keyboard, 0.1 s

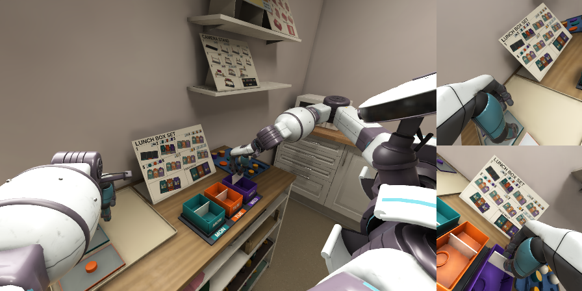R 130 495 816, 3 99 12, -78 -5 62, 0, tips 21 48 152, 34 67 154, 9 66 154. L -328 473 495, 0 100 0, 41 0 -91, 44, tips 22 -26 153, 34 -90 155, 9 -90 154. Base. Camera 628, 3 41 91, 100 -7 0

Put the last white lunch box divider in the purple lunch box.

R> d1 f2 w1 k1 j1
